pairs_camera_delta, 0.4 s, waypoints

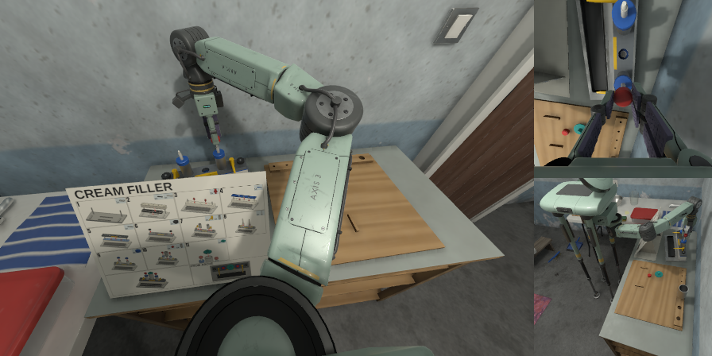R -173 -138 607, 1 68 73, -31 -69 65, 27. Base. Head -7 47. Camera 1341, 0 -68 -73

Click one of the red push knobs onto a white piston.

position x=+0 y=+6 z=+7 rotation rx=+0.0 ry=+0.0 rz=+0.1 grip=-27 | head pan=+0.1 tilt=+0.0
